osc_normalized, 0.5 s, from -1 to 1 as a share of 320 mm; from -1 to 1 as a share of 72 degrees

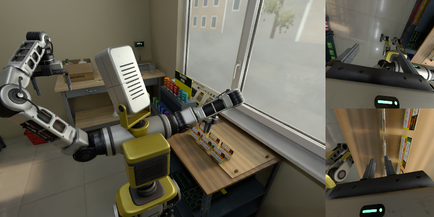R 209 -543 144, -3 23 -97, 17 -96 -24, 27. L 271 298 584, 0 0 -100, 0 -100 0, 110. Base. Camera -577 159 874, 80 -37 -48, -42 -91 0

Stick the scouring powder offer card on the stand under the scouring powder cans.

[-0.029, -0.045, -0.022, 0.015, 0.005, -0.105, 0.52, 0.000, 0.000, 0.000, 0.000, 0.000, 0.000, -1.00, 0.000, 0.000, 0.000]
